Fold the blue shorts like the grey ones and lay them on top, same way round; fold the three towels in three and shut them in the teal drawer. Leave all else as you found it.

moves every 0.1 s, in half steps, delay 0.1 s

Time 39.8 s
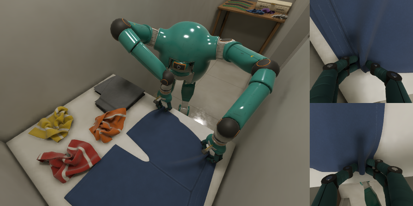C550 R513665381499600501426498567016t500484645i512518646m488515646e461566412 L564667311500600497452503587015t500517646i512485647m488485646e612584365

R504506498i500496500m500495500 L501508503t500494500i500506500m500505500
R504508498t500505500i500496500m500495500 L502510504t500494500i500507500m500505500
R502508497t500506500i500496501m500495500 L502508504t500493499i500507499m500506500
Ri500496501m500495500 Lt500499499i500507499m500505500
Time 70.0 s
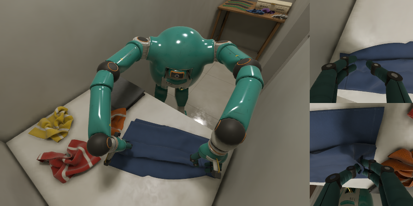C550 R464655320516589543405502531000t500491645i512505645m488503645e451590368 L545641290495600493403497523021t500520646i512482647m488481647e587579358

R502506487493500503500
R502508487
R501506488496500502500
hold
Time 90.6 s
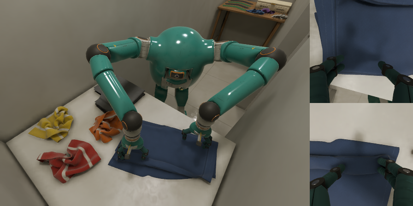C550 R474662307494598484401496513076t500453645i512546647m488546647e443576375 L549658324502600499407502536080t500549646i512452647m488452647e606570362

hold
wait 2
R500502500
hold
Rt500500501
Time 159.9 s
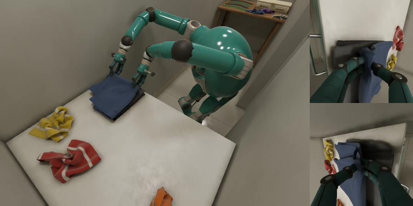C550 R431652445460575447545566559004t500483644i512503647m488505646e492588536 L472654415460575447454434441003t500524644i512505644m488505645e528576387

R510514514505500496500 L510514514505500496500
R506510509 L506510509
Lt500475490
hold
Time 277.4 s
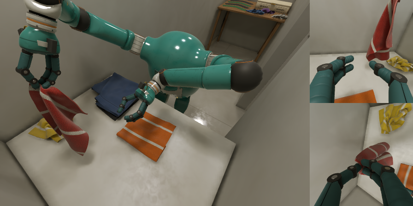C550 R415567326471584454534554577000t500492646i512507646m488508646e417556414 L469614332429527435432500573036t500527645i512474646m488474647e564563330

hold
hold
hold
hold
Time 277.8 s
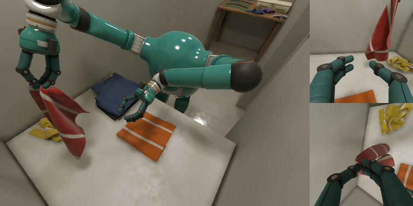C550 R415567326471584454534554577000t500492646i512507646m488508646e417556414 L469614332429527435432500573036t500527645i512474646m488474647e564563330

hold
hold
hold
hold
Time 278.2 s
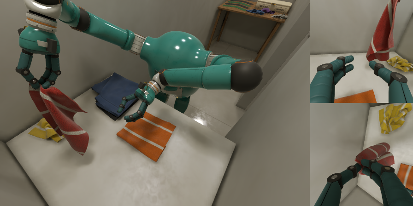C550 R415567326471584454534554577000t500492646i512507646m488508646e417555414 L469614332429527435432500573036t500527645i512474646m488474647e564563330

hold
hold
hold
hold
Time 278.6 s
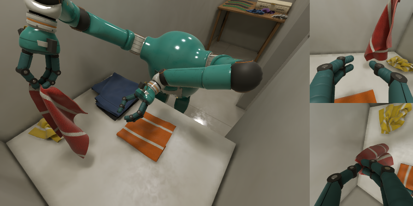C550 R415567326471584454534554577000t500492646i512507646m488508646e417556414 L469614332429527435432500573036t500527645i512474646m488474647e564563330

hold
hold
hold
hold
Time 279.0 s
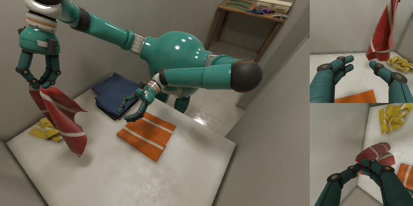C550 R415567326471584454534554577000t500492646i512507646m488508646e417556414 L469614332429527435432500573036t500527645i512474646m488474647e564563330

hold
hold
hold
hold
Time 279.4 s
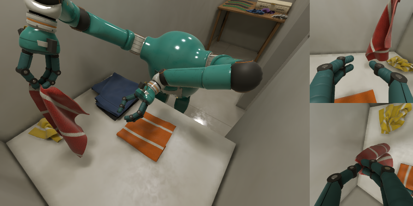C550 R415567326471584454534554577000t500492646i512507646m488508646e417556414 L469614332429527435432500573036t500527645i512474646m488474647e564563330

hold
hold
hold
hold
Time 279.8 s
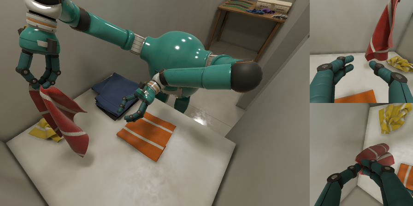C550 R415567326471584454534554577000t500492646i512507646m488508646e417556414 L469614332429527435432500573036t500527645i512474646m488474647e564563330

hold
hold
hold
hold
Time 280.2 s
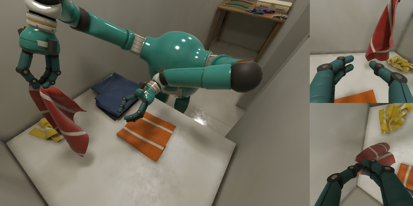C550 R415567326471584454534554577000t500492646i512507646m488508646e417556414 L469614332429527435432500573036t500527645i512474646m488474647e564563330

hold
hold
hold
hold
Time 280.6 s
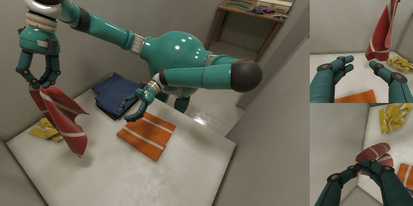C550 R415567326471584454534554577000t500492646i512507646m488508646e417556414 L469614332429527435432500573036t500527645i512474646m488474647e564563330

hold
hold
hold
hold
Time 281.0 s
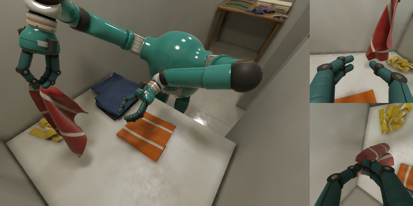C550 R415567326471584454534554577000t500492646i512507646m488508646e417556414 L469614332429527435432500573036t500527645i512474646m488474647e564563330

hold
hold
hold
hold
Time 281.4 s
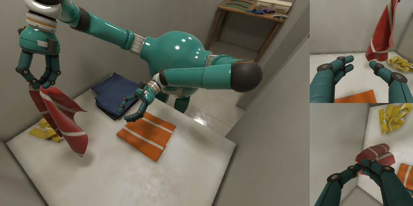C550 R415567326471584454534554577000t500492646i512507646m488508646e417556414 L469614332429527435432500573036t500527645i512474646m488474647e564563330

hold
hold
hold
hold
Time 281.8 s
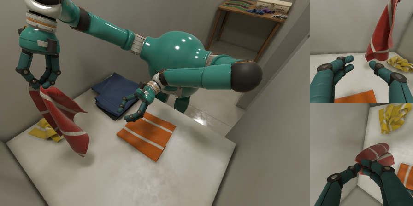C550 R415567326471584454534554577000t500492646i512507646m488508646e417556414 L469614332429527435432500573036t500527645i512474646m488474647e564563330

hold
hold
hold
hold
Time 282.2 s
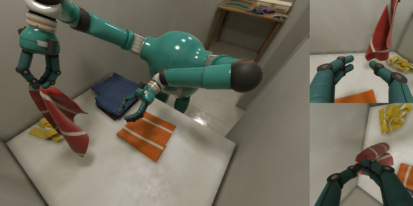C550 R415567326471584454534554577000t500492646i512507646m488508646e417556414 L469614332429527435432500573036t500527645i512474646m488474647e564563330

hold
hold
hold
hold
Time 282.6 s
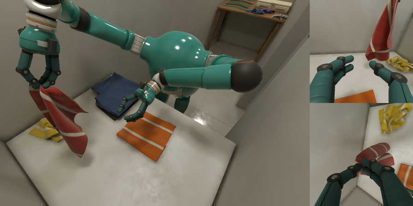C550 R415567326471584454534554577000t500492646i512507646m488508646e417556414 L469614332429527435432500573036t500527645i512474646m488474647e564563330

hold
hold
hold
hold
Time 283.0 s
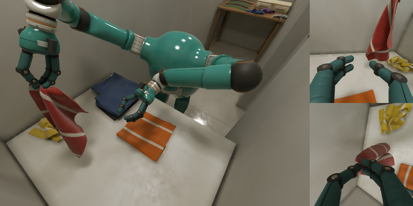C550 R415567326471584454534554577000t500492646i512507646m488508646e417556414 L469614332429527435432500573036t500527645i512474646m488474647e564563330

hold
hold
hold
hold
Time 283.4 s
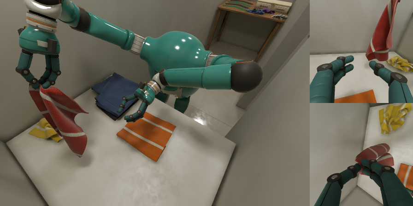C550 R415567326471584454534554577000t500492646i512507646m488508646e417556414 L469614332429527435432500573036t500527645i512474646m488474647e564563330

hold
hold
hold
hold
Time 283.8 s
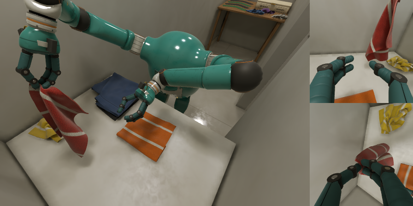C550 R415567326471584454534554577000t500492646i512507646m488508646e417556414 L469614332429527435432500573036t500527645i512474646m488474647e564563330

hold
hold
hold
hold
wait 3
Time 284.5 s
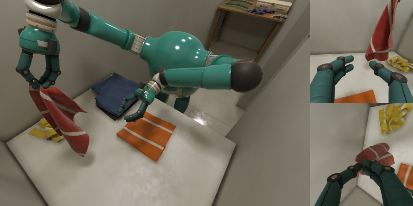C550 R415567326471584454534554577000t500492646i512507646m488508646e417556414 L469614332429527435432500573036t500527645i512474646m488474647e564563330

hold
hold
hold
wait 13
R502496497500494500500 L486494500500506500500e501490506
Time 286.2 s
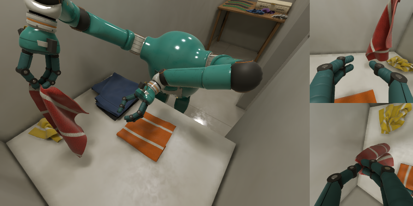C550 R415567326471584454534554577000t500492646i512507646m488508646e417556414 L469614332429527435432500573036t500527645i512474646m488474647e564563330

R503494492500488500500 L472490502500510500500e499492504
R502492489500484500500 L463486504501512498500e499496502
R502492487500482500500 L459484503501514498500e499496502
R503492485500480500500 L459482503500516500500e499496502
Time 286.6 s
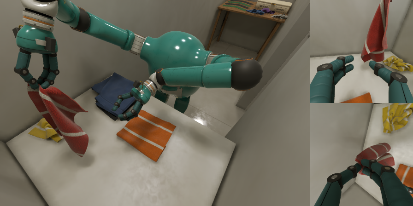C550 R416565323476584451525554580000t500492646i512507646m488508646e417556413 L462611332424528441439500579036t500527645i512474646m488474647e563561331

R505494486500480500500 L459484503500518500500
R505492486500480500500 L456482504500518500500
R503492485500480500500 L454482503500516500500
R503492485500480500500 L454482503500516500500
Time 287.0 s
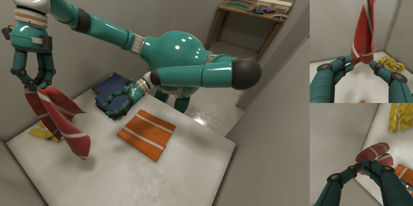C550 R417563320484584448512554583000t500492646i512507646m488508646e418556411 L452607333417528451449500586036t500527645i512474646m488474647e562561331

R502492487500480500500t500528482 L456482504500516500500e491494506
R503492488500482500500 L459482503501516498500
R503492488500484500500 L460484502501514498500
R503492488500484500500 L463484501500514500500
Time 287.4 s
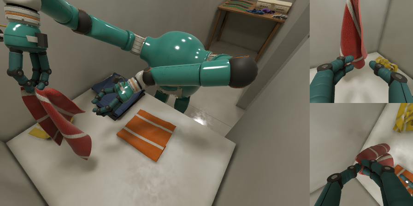C550 R418562317492584446500554584000t500492646i512507646m488508646e420556408 L442603334413529461459500591036t500527645i512474646m488474647e559560332

R502494489500486500500 L469488503500512500500
R502496494500492500500 L482492502
L494498501500502500500
R500500500
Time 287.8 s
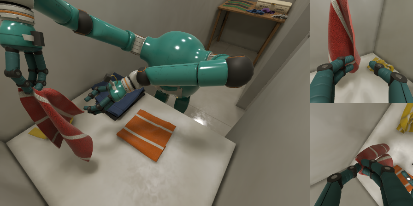C550 R418561316496584446494554584000t500492646i512507646m488508646e422556406 L437602334411530466465500594036t500527645i512474646m488474647e558561332

hold
L500500500
hold
hold
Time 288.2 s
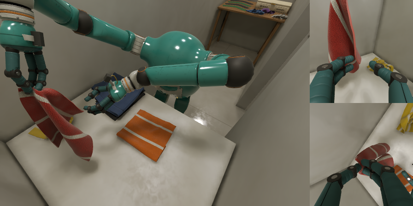C550 R418561316496584446494554584000t500492646i512507646m488508646e421556406 L437602334411530466465500594036t500527645i512474646m488474647e558561332

L501500503
hold
hold
hold
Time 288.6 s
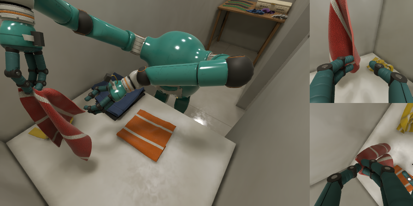C550 R418561316496584446494554584000t500492646i512507646m488508646e421556406 L437602335411530466465500594036t500527645i512474646m488474647e558561332

hold
hold
hold
hold
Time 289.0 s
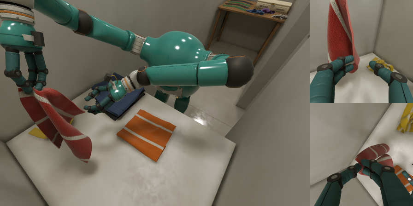C550 R418561316496584446494554584000t500492646i512507646m488508646e421556406 L437602335411530466465500594036t500527645i512474646m488474647e558561332

hold
hold
hold
hold
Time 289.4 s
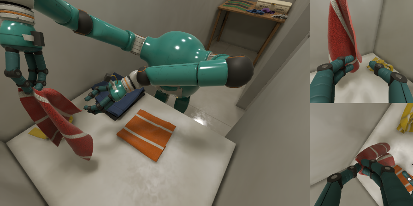C550 R418561316496584446495554584000t500492646i512507646m488508646e421556406 L437602335411530466465500594036t500527645i512474646m488474647e558561332

hold
hold
hold
hold
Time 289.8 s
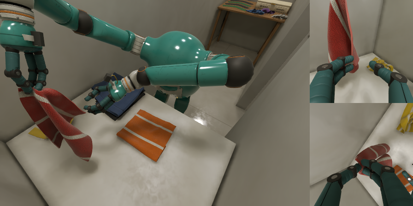C550 R418561316496584446494554584000t500492646i512507646m488508646e421556406 L437602335411530466465500594036t500527645i512474646m488474647e558561332

hold
hold
hold
hold
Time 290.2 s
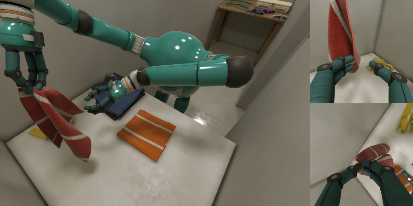C550 R418561316496584446494554584000t500492646i512507646m488508646e421556406 L437602335411530466465500594036t500527645i512474646m488474647e558561332

hold
hold
hold
hold
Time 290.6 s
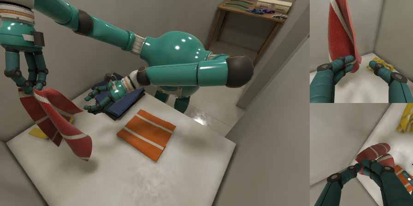C550 R418561316496584446494554584000t500492646i512507646m488508646e421556406 L437602335411530466465500594036t500527645i512474646m488474647e558561332

hold
hold
hold
hold
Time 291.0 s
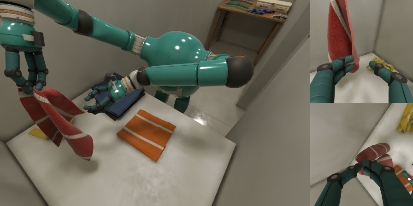C550 R418561316496584446494554584000t500492646i512507646m488508646e421556406 L437602335411530466465500594036t500527645i512474646m488474647e558561332

hold
hold
hold
hold
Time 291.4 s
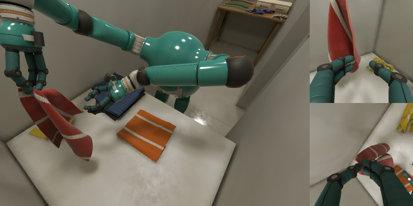C550 R418561316496584446494554584000t500492646i512507646m488508646e421556406 L437602335411530466465500594036t500527645i512474646m488474647e558561332

hold
hold
hold
hold
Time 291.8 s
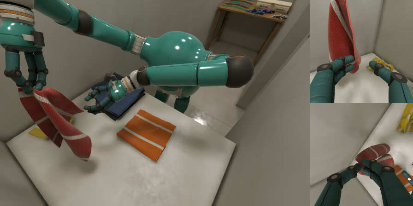C550 R418561316496584446494554584000t500492646i512507646m488508646e421556406 L437602335411530466465500594036t500527645i512474646m488474647e558561332

hold
hold
hold
hold
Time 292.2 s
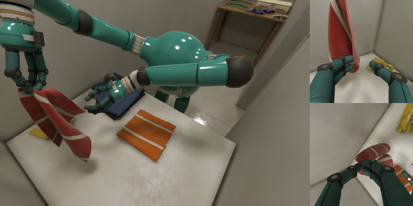C550 R418561316496584446494554584000t500492646i512507646m488508646e421556406 L437602335411530466465500594036t500527645i512474646m488474647e558561332

hold
hold
hold
hold
hold
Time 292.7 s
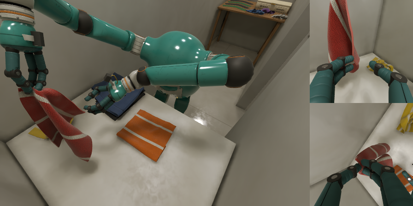C550 R418561316496584446494554584000t500492646i512507646m488508646e421556406 L437602335411530466465500594036t500527645i512474646m488474647e558561332

hold
hold
hold
hold
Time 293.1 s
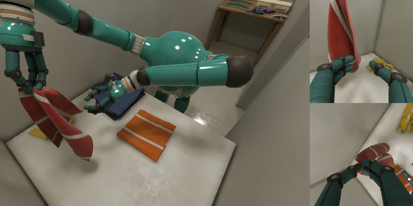C550 R418561316496584446494554584000t500492646i512507646m488508646e421556406 L437602335411530466465500594036t500527645i512474646m488474647e558561332

hold
hold
hold
hold
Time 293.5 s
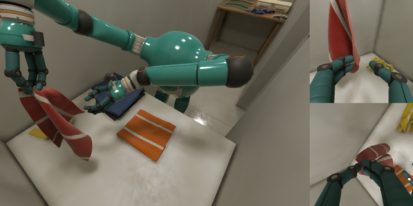C550 R418561316496584446494554584000t500492646i512507646m488508646e421556406 L437602335411530466465500594036t500527645i512474646m488474647e558561332

hold
hold
L498504489
L496508481
L493510478
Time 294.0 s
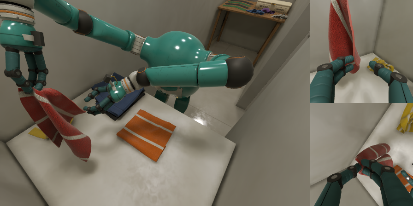C550 R418561316496584446494554584000t500492646i512507646m488508646e421556406 L437603333411530466465500594036t500527645i512474646m488474647e558562332

L487510479e491506499
L479510485
L471508490
L471510492
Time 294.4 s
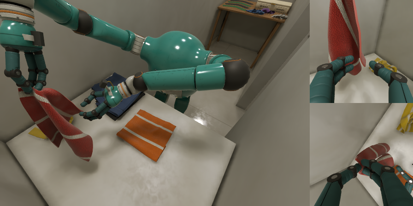C550 R418561316496584446494554584000t500492646i512507646m488508646e421556406 L433605329411530466465500594036t500527645i512474646m488474647e554564332

L474508492
L475508495
L478506497
L488504499
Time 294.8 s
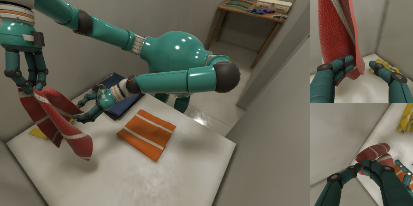C550 R418561316496584446495554584000t500492646i512507646m488508646e421556406 L427607328411530466465500594036t500527645i512474646m488474647e549566332

hold
hold
L500500500
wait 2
Lt500495500i500505500m500505500
hold
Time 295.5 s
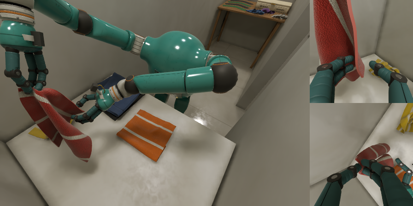C550 R418561316496584446494554584000t500492646i512507646m488508646e421556406 L427607328411530466465500594034t500526645i512475646m488475647e549566332

Lt500495500m500505500
Lt500495500i500505500m500505500
Lt500495500i500504500m500505500
Lt500495500i500505500m500505500
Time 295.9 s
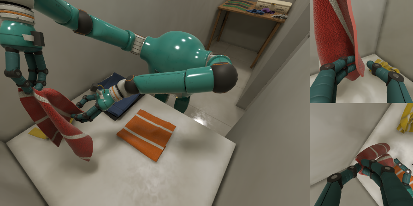C550 R418561316496584446494554584000t500492646i512507646m488508646e421556406 L427607328411530466465500594020t500519645i512482646m488482647e549566332

Lt500495500i500505500m500505500
Lt500495500i500505500m500505500
Lt500495500i500505500m500505500
Lt500495500i500505500m500505500
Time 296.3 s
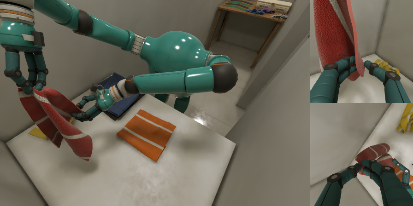C550 R418561316496584446495554584000t500492646i512507646m488508646e421556406 L427607328411530466465500594010t500513645i512487646m488487647e549566332

Lt500495500i500505500m500505500
Lt500495500i500505500m500505500
Lt500495500i500505500m500505500
Lt500495500i500505500m500505500
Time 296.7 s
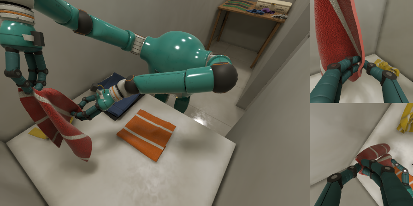C550 R418561316496584446494554584000t500492646i512507646m488508646e421556406 L427607328411530466465500594000t500508646i512491647m488492647e549566332

Lt500494500i500506500m500506500
Lt500495499i500507499m500507499
Lt500498499i500508499m500507499
Lt500485493i500512495m500512495
Lt500474486i500519490m500519490
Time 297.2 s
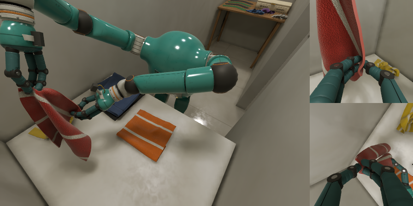C550 R418561316496584446494554584000t500492646i512507646m488508646e421556406 L427607328411530466465500594000t500509648i512494649m488494649e549566332

Lt500467479i500525485m500525485
Lm500524486
Li500524486
Lt500470481
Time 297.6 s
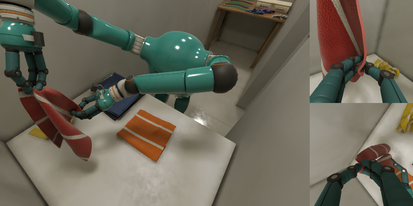C550 R418561316496584446494554584000t500492646i512507646m488508646e421556406 L427607328411530466465500594000t500506646i512495647m488497647e549566332

hold
hold
hold
hold
R502502501500502500500 L509498494495502494500
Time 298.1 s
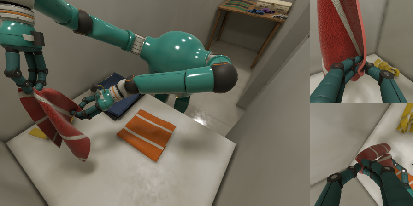C550 R418561316496584446494554584000t500492646i512507646m488508646e421556406 L427607328411530466465500594000t500506646i512495647m488497647e549566332

R502506504500504500500 L518496491490502486500
R504508505500506500500 L524494490490500483500
R504508505500508500500 L524494490490500483500
R504510505500508500500 L526494486488502482500e516468516
